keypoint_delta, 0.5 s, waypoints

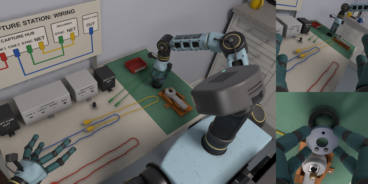R 187 835 890, 2 100 -2, 62 0 79, 31, tips 19 -23 131, 19 24 131, -19 26 131, -19 -25 131. L -209 652 368, 37 7 93, 87 -39 -31, 112, tips 19 66 131, 19 -66 131, -19 -66 131, -19 66 131. Base. Camera 897, 6 73 68, 100 -8 0

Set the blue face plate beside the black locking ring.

R493532509508499512489499491t500501500i500498500m500498500r500502500 L500500500501500499501499500 B500500500
